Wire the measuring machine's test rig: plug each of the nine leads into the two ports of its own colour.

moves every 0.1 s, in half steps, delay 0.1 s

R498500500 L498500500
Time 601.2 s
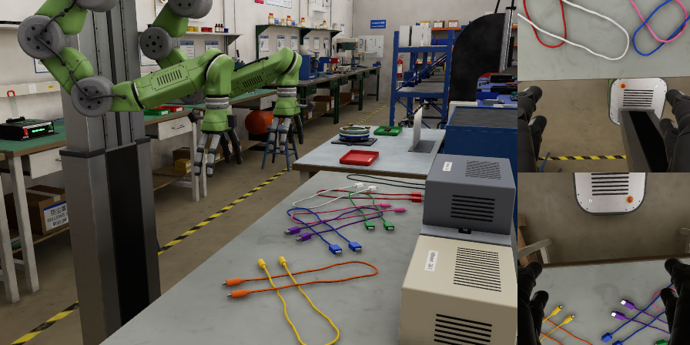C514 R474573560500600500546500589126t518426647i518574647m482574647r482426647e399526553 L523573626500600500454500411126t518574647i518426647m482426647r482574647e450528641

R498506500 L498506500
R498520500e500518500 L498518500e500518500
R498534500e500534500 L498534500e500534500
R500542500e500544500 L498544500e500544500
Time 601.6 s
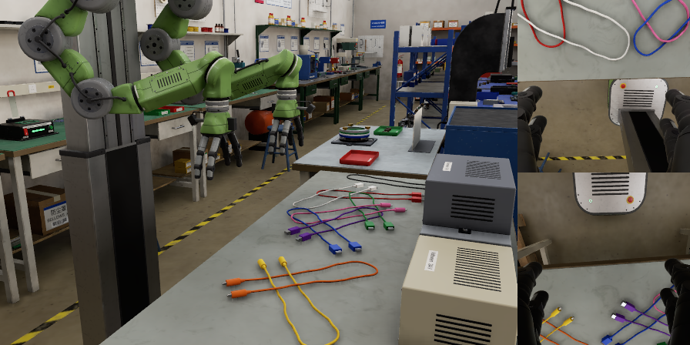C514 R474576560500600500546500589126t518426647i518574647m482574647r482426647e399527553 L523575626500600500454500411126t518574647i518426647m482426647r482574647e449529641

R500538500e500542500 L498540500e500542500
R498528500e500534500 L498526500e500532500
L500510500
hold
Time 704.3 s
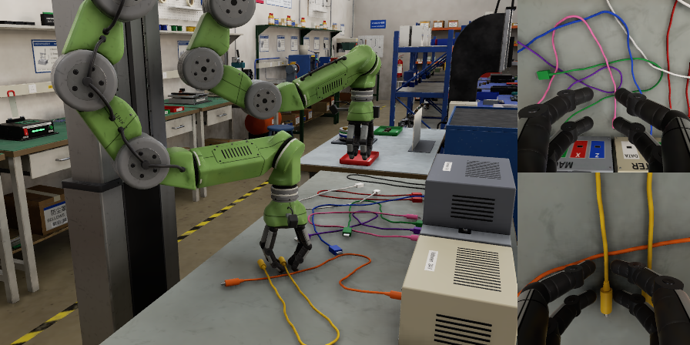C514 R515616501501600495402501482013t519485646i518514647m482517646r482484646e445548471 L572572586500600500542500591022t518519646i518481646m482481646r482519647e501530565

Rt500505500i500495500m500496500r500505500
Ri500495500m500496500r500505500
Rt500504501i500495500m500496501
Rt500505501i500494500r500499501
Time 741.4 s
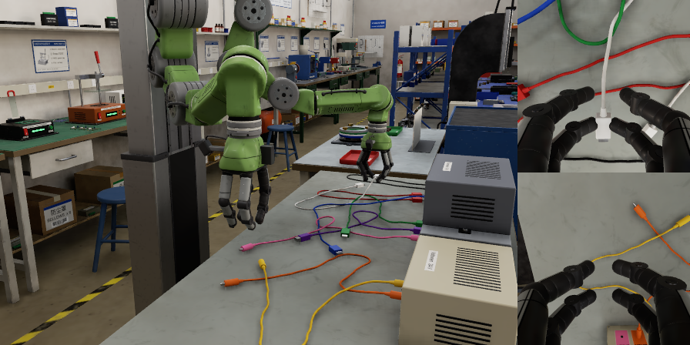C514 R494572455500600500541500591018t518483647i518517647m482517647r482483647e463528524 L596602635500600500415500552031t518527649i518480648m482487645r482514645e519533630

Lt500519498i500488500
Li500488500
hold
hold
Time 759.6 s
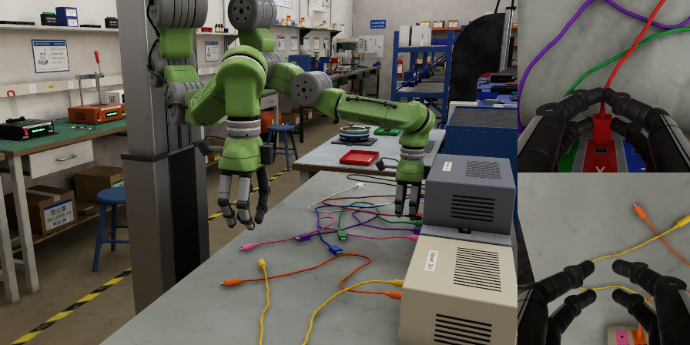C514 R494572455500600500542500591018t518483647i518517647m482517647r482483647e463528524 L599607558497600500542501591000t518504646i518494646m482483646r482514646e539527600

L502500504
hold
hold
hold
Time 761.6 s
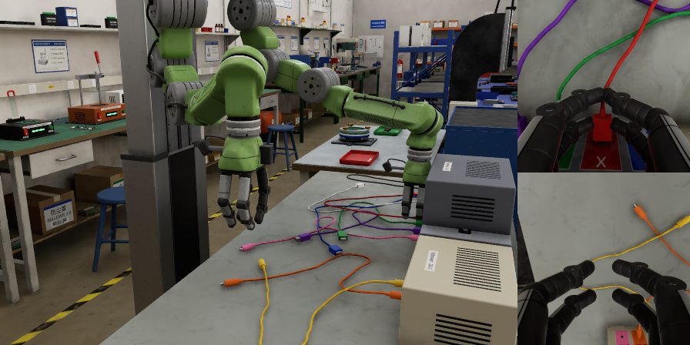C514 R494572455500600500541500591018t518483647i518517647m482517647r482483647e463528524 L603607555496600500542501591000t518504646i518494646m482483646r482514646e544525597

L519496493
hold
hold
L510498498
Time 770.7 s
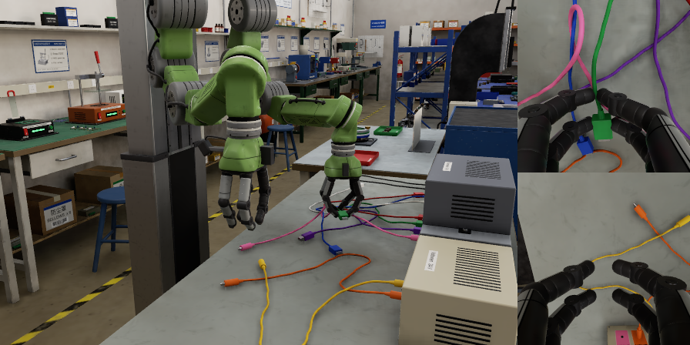C514 R494572455500600500542500591018t518483647i518517647m482517647r482483647e463527524 L554602551500600499600500499000t518499644i518484644m482483646r482514645e508535614

L499498503t500490493i500518494
Lt500516502i500483504
Lt500519504i500483504
Lt500520504
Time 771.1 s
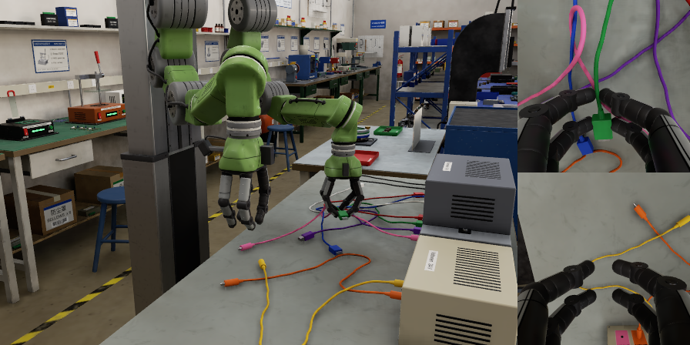C514 R494572455500600500542500591018t518483647i518517647m482517647r482483647e463527524 L554602551500600499600500499008t518505645i518481646m482483646r482514645e508535614

Lt500522503i500484501
Lt500521501i500486500
Lt500521499i500487499
Lt500520498i500489499
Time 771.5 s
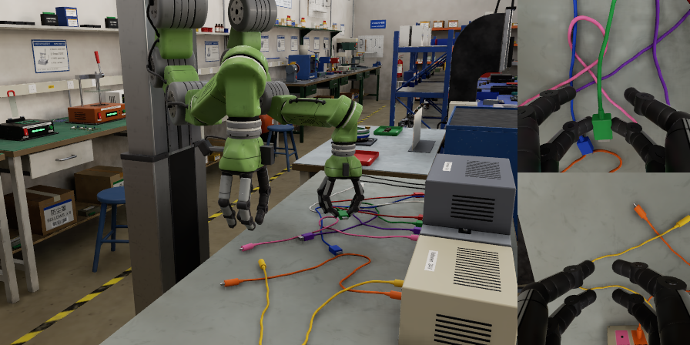C514 R494572455500600500542500591018t518483647i518517647m482517647r482483647e463527524 L554602551500600500600500499057t518533649i518460648m482483646r482514645e508535614

hold
hold
hold
hold
L499490487
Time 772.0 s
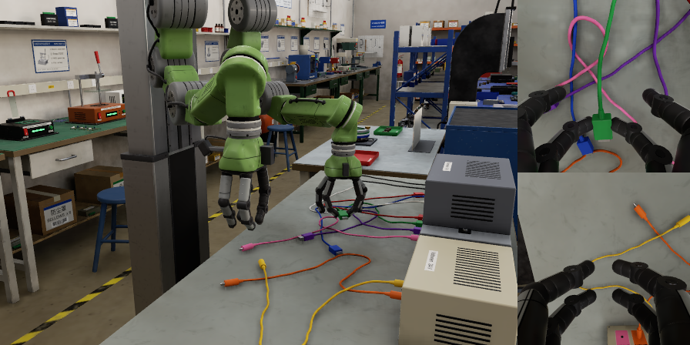C514 R494572455500600500542500591018t518483647i518517647m482517647r482483647e463527524 L554602551500600500600500499081t518549647i518452647m482483646r482514645e508535614

L498482472
L498476463
L499476461
L498478463
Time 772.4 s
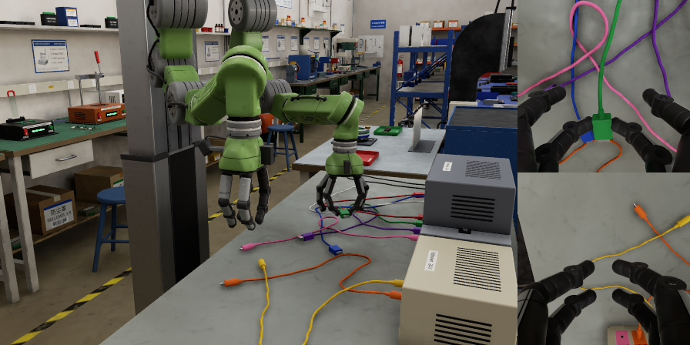C514 R494572455500600500542500591018t518483647i518517647m482517647r482483647e463527524 L554599545500600500600500499082t518549647i518451647m482483646r482514645e510533610

L498482472
L498488486
hold
hold
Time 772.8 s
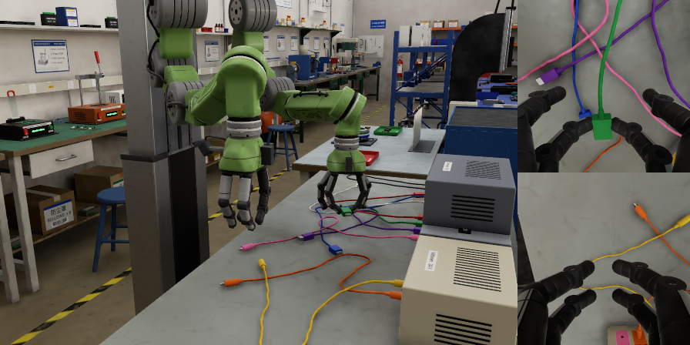C514 R494572455500600500541500591018t518483647i518517647m482517647r482483647e463527524 L554596540500600500600500499082t518549647i518451647m482483646r482514645e512531605

hold
hold
Lt500494500i500504500
Lt500474500i500517500
Lt500477501i500515501
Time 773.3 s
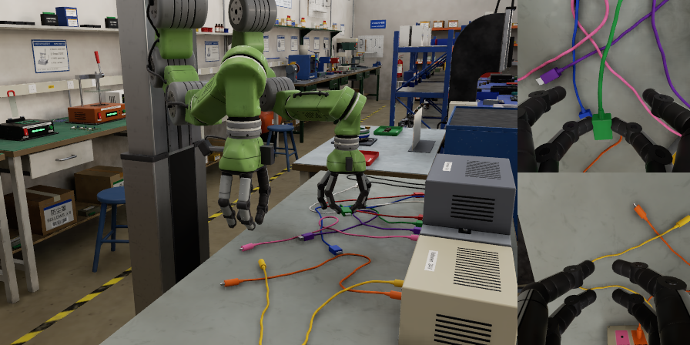C514 R494572455500600500542500591018t518483647i518517647m482517647r482483647e463527524 L554596540500600500600500499080t518548647i518452647m482483646r482514645e512531605

Lt500479500i500514500
Lt500485499i500513500
Li500513500
Li500512499
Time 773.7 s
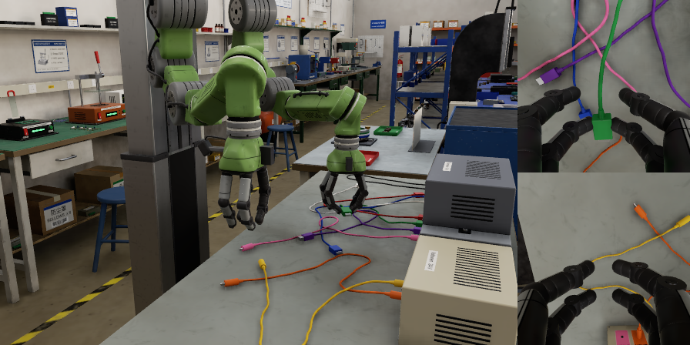C514 R494572455500600500542500591018t518483647i518517647m482517647r482483647e463527524 L554596540500600500600500499036t518521647i518469648m482483646r482514645e512531605

Li500512499
hold
hold
hold
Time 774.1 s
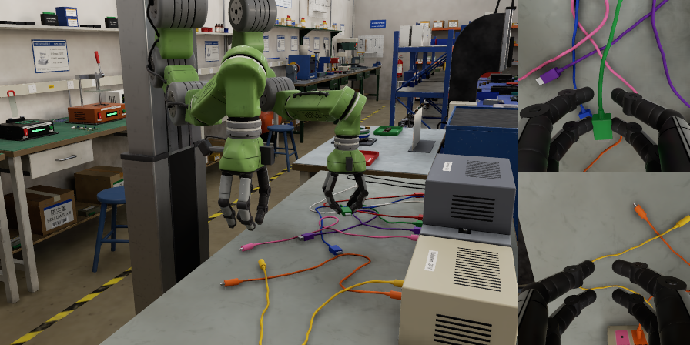C514 R494572455500600500542500591018t518483647i518517647m482517647r482483647e463527524 L554596540500600500600500499016t518515647i518483647m482483646r482514645e512531605

hold
L518500525500490500500
L536500549500482500500
L554500572498472501500
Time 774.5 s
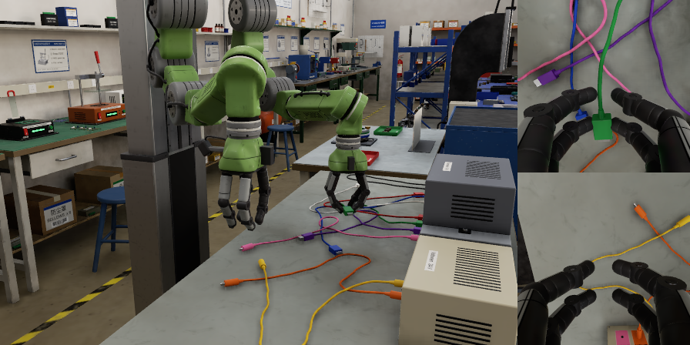C514 R494572455500600500541500591018t518483647i518517647m482517647r482483647e463527524 L557596543500600500600500504014t518515647i518485647m482483646r482514645e512531606

L564500585498468501500
L569500591498464501500
L568500590498464501500
L568500590499464498500
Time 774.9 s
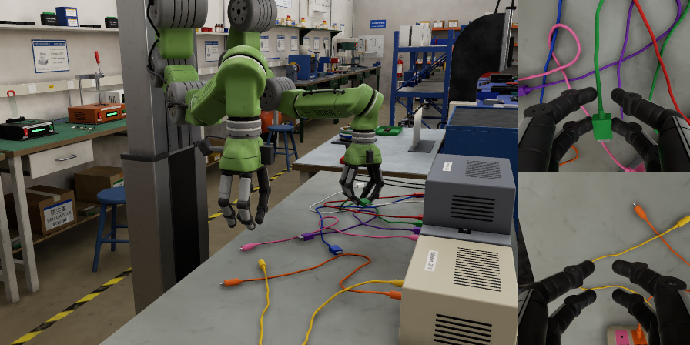C514 R494572455500600500541500591018t518483647i518517647m482517647r482483647e463527524 L570596560499600498596501527014t518515647i518485647m482483646r482514645e513532613

L569500591499466498500
L569500591499466498500
L569500591499466498500
L568500590499464498500
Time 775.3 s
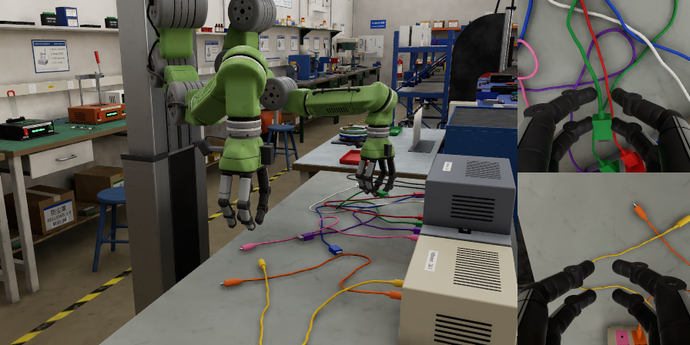C514 R494572455500600500542500591018t518483647i518517647m482517647r482483647e463527524 L584596578500600496587502550014t518515647i518485647m482483646r482514645e516532618

L568500590499464498500
L568500590499464498500
L568500590499466498500
L567500592499466498500
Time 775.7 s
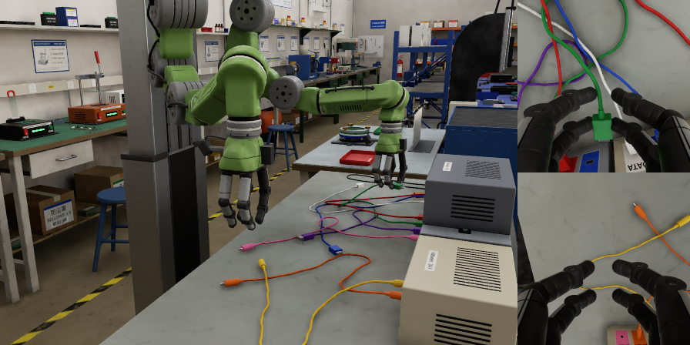C514 R494572455500600500542500591018t518483647i518517647m482517647r482483647e463527524 L599596597501600495571503570014t518515647i518485647m482483646r482514645e522531621

L567500588501466497500
L569508578501468497500
L567520564499472498500
L560536534499482498500
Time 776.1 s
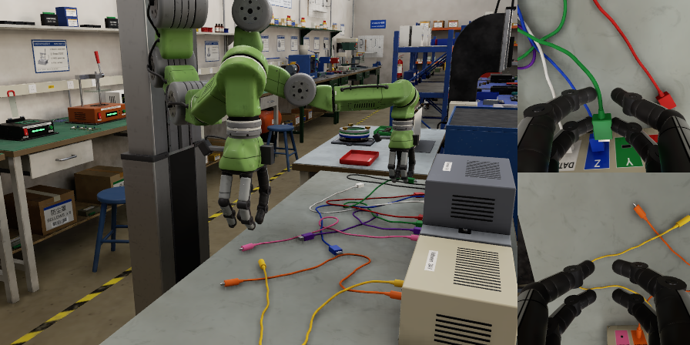C514 R494572455500600500542500591018t518483647i518517647m482517647r482483647e463527524 L613598614503600494553503585014t518515647i518485647m482483646r482514645e533530625

L550548503501492497500
L540542486
L533526480
L518512487
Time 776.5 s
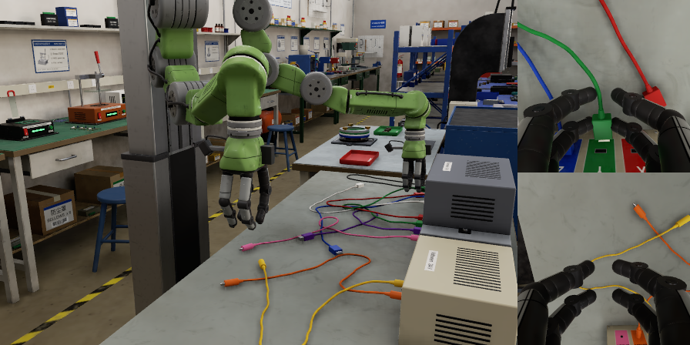C514 R494572456500600500541500591018t518483647i518517647m482517647r482483647e463527524 L623607615503600495548503588014t518515647i518485647m482483646r482514645e544529625

hold
L497498499
hold
hold
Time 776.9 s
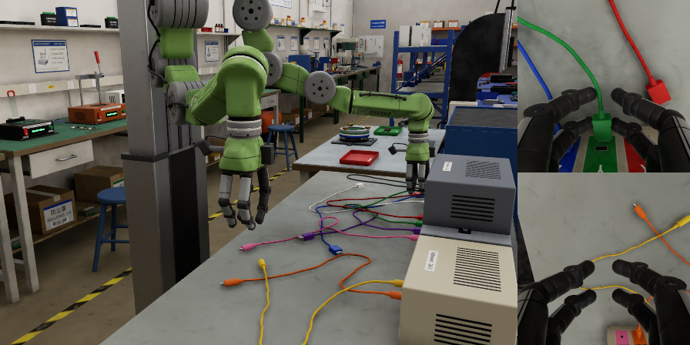C514 R494572456500600500541500591018t518483647i518517647m482517647r482483647e463527524 L625607614504600495548503588014t518515647i518485647m482483646r482514645e547528624

hold
L499500498
L499500498
hold
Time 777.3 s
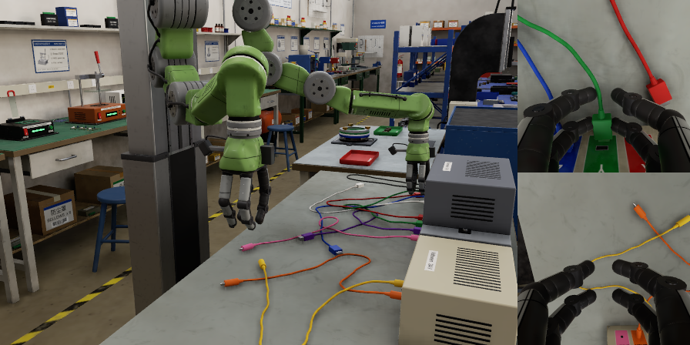C514 R494572455500600500542500591018t518483647i518517647m482517647r482483647e463527524 L625608614504600495548503588014t518515647i518485647m482483646r482514645e547528624

hold
hold
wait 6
L505498496
L509496491
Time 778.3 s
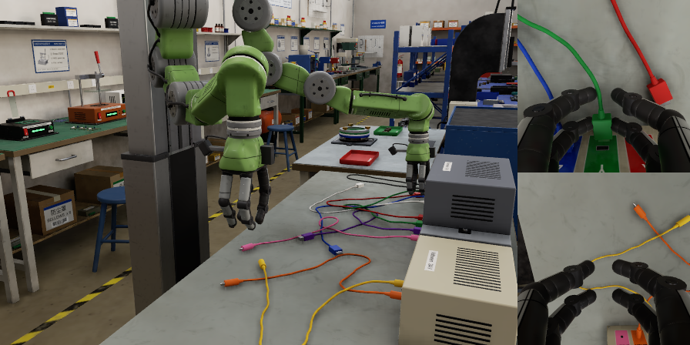C514 R494572455500600500541500591018t518483647i518517647m482517647r482483647e463527524 L625608614504600495548503588014t518515647i518485647m482483646r482514645e547528624

L513496490
L510498493
L510498493
L511496495
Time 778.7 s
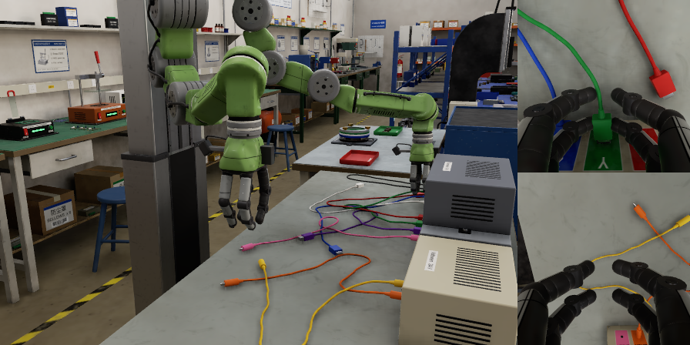C514 R494572455500600500541500591018t518483647i518517647m482517647r482483647e463527524 L627608612504600495548503588014t518515647i518485647m482483646r482514645e550527623

L509496496
hold
hold
hold
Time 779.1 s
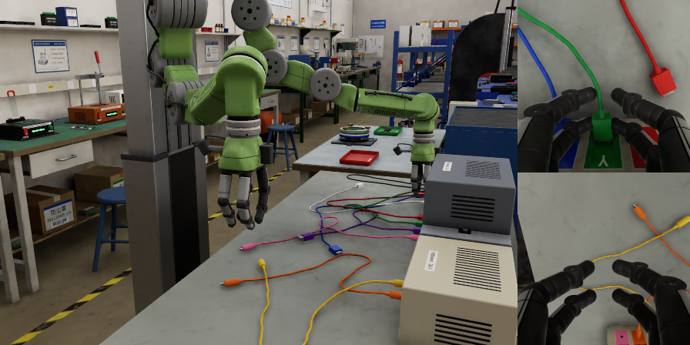C514 R494572456500600500541500591018t518483647i518517647m482517647r482483647e463527524 L628608612504600495548503588014t518515647i518485647m482483646r482514645e552526623

L509498496
L512498497
L517496494
L520496491
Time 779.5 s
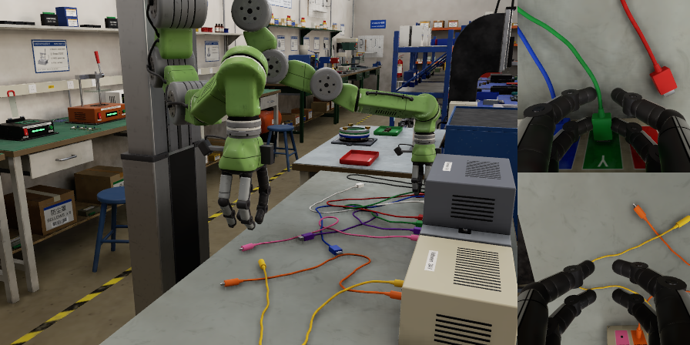C514 R494572456500600500541500591018t518483647i518517647m482517647r482483647e463527524 L628608611503600495548503587014t518515647i518485647m482483646r482514645e552526623

L520494491
hold
hold
hold
L502496499
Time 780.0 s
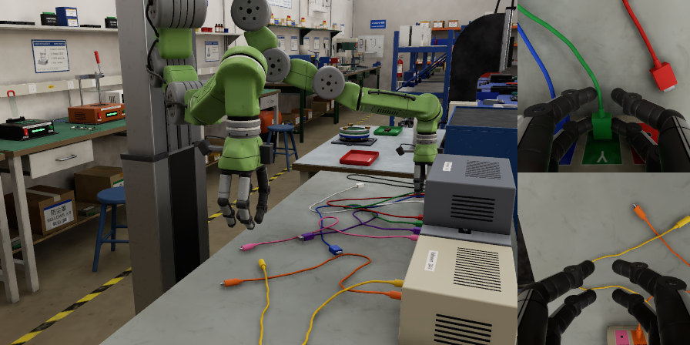C514 R494572456500600500541500591018t518483647i518517647m482517647r482483647e463527524 L630608611503600495548503587014t518515647i518485647m482483646r482514645e554525622

L495498503
L495498503
hold
hold
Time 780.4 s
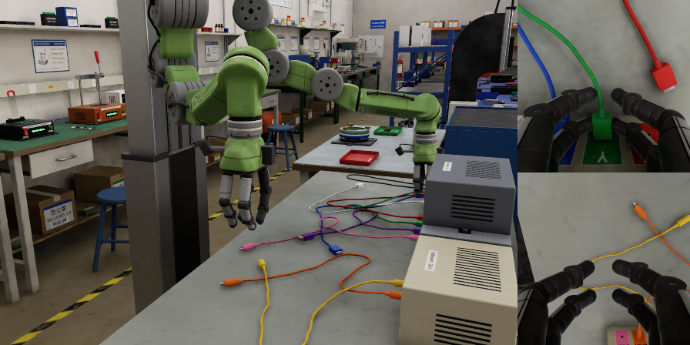C514 R494572455499600500542500591018t518483647i518517647m482517647r482483647e463527524 L629608611504600495548503588014t518515647i518485647m482483646r482514645e552526623

hold
Lt500506500i500494500m500502499r500500499
L498498501t500507500i500493500m500493501r500510502
Lm500493500r500512501
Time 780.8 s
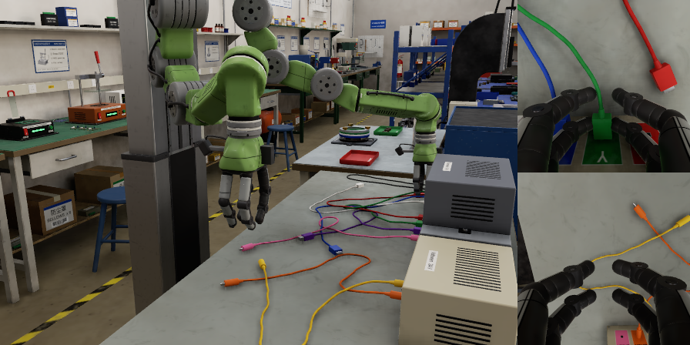C514 R494572455500600500542500591018t518483647i518517647m482517647r482483647e463527524 L629608611504600495548503588019t518518647i518483647m482482646r482516646e552526623

Lm500493500r500511501
Lm500498500r500503500
L498496501m500501500r500498500
L495478503
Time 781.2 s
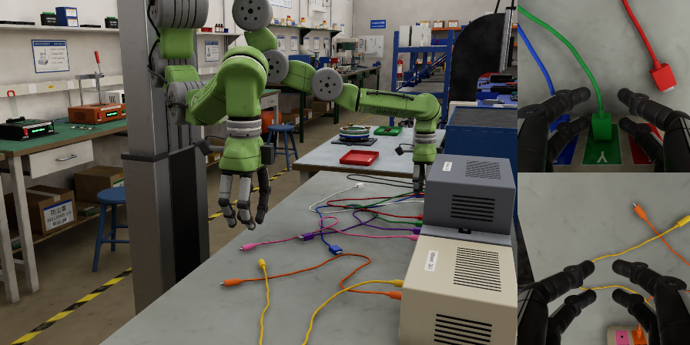C514 R494572455500600500542500591018t518483647i518517647m482517647r482483647e463527524 L629608611504600495548503588028t518522647i518478647m482476647r482526647e552526623

L492460506500496500500
L491458519501486502500
L493470532502476504500r500499500
L497484541502468504500
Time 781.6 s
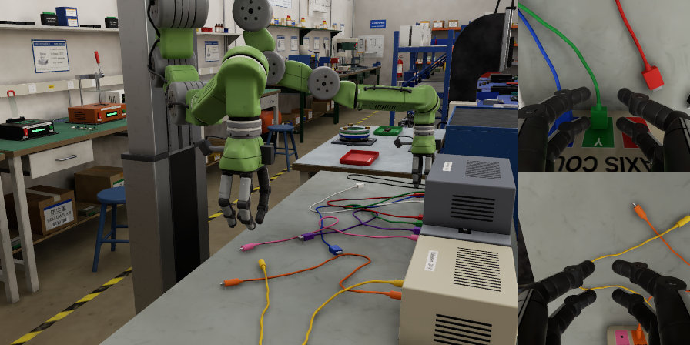C514 R494572455500600500541500591018t518483647i518517647m482517647r482483647e463527524 L628602613504600495545502589028t518522647i518478647m482478647r482523647e550525624

L501492544504464503500
L502496543504464503500
L501496546502462504500
L501496544502462504500
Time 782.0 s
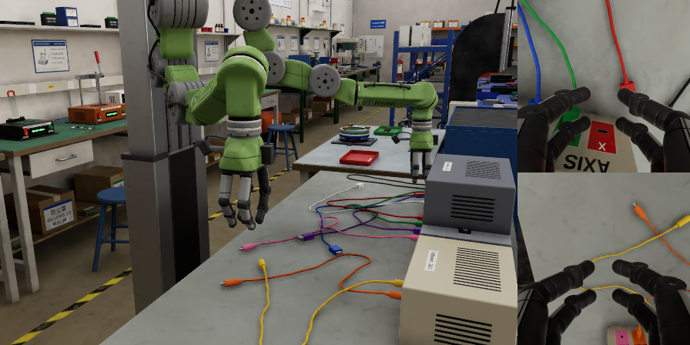C514 R494572456500600500542500591018t518483647i518517647m482517647r482483647e463527524 L629600622503600498518501598028t518522647i518478647m482478647r482522647e550523626

L500496542502464504500
L500496533502472504500
L501496526501480502500
L498498514501490502500
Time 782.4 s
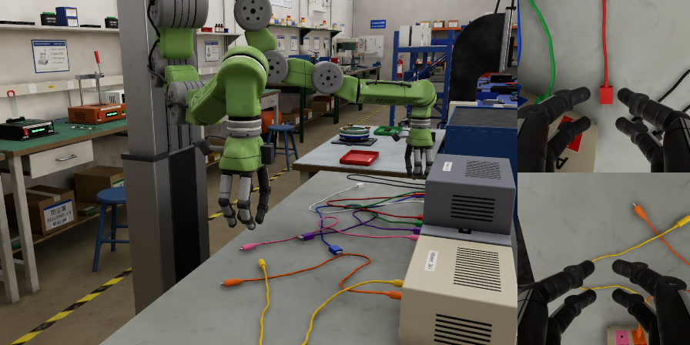C514 R494572456500600500542500591018t518483647i518517647m482517647r482483647e463527524 L629599630500600499495501600028t518522647i518478647m482478647r482522647e553521630

hold
hold
hold
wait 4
L490522498t500503500i500498500m500498500r500503500
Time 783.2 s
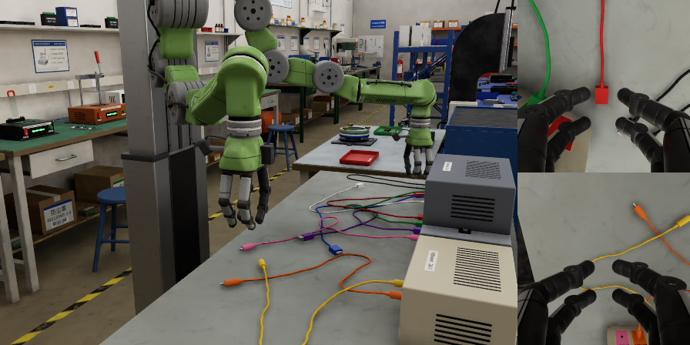C514 R494572456500600500542500591018t518483647i518517647m482517647r482483647e463527524 L629599631500600500493500600028t518522647i518478647m482478647r482522647e553521630

L483550497
L481566498i500498500
L487562500r500501500
L491552500
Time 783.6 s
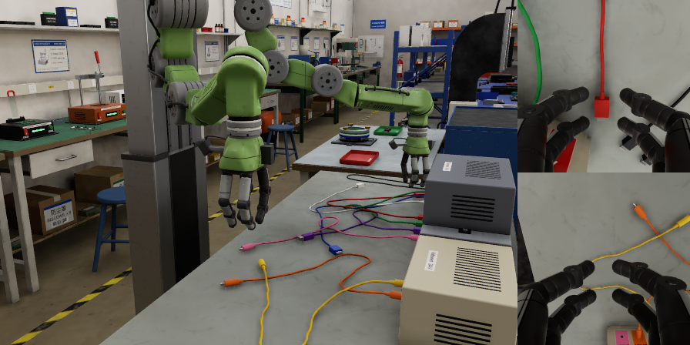C514 R494572456500600500541500591018t518483647i518517647m482517647r482483647e463527524 L627607631500600499492500600032t518524647i518476647m482476647r482524647e552524630

L494540501
L497520499
hold
hold
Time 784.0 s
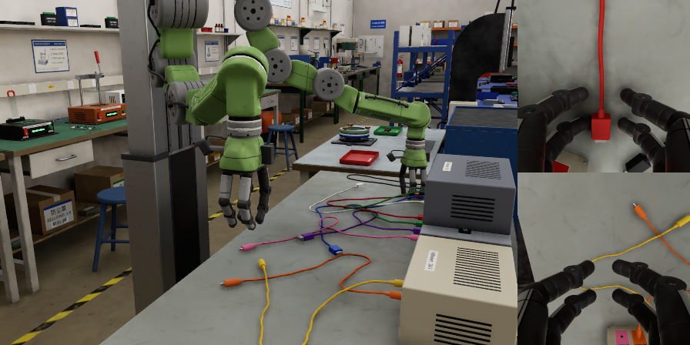C514 R494572456500600500541500591018t518483647i518517647m482517647r482483647e463527524 L626616631500600500493500600033t518525647i518476647m482476647r482524646e553526630

Li500499500
Lt500497500i500503500m500503500r500498500
Lt500495500i500505500m500505500r500495500
hold
Lt500495500i500505500m500505500r500495500
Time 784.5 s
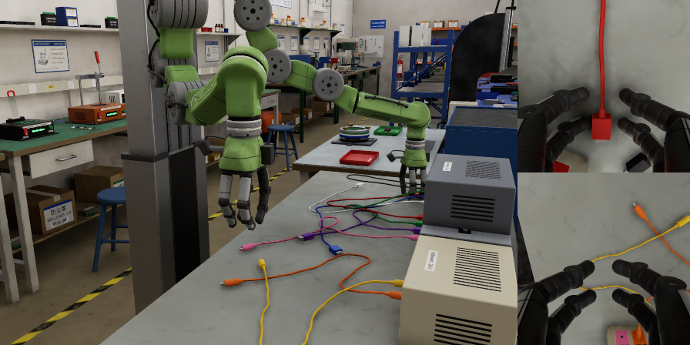C514 R494572456500600500541500591018t518483647i518517647m482517647r482483647e463527524 L626616631500600500493500600031t518523647i518477647m482477647r482524646e553526630

L496502502t500495500i500505500m500505500r500495500
Lt500495500i500505500m500505500
Lt500495500i500505500m500505500r500495500
Lt500495500i500505500m500500499r500501500
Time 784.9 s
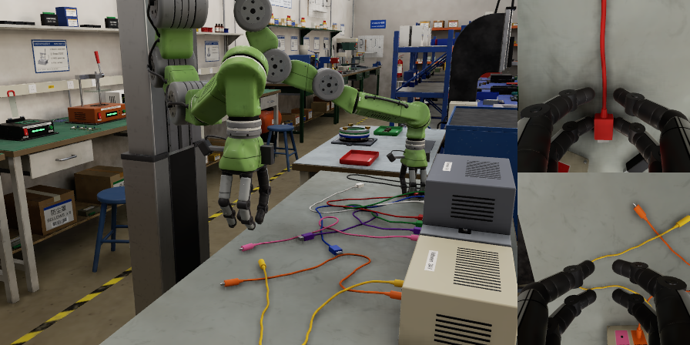C514 R494572455500600500542500591018t518483647i518517647m482517647r482483647e463527524 L626616631500600500493500600017t518516647i518483647m482482647r482519647e553526630

Lt500495500i500505500m500499500
Lt500495500i500505500r500501500
Lt500495500i500505500
Lt500495500i500505500
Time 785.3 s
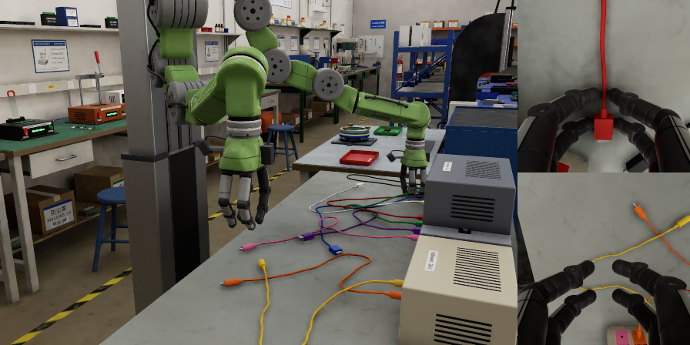C514 R494572455500600500542500591018t518483647i518517647m482517647r482483647e463527524 L626616631500600500493500600006t518511647i518489647m482482647r482519646e553526630

Lt500495500i500505500
Lt500495500i500505500
Lt500494500i500506500
Lt500493499i500507499
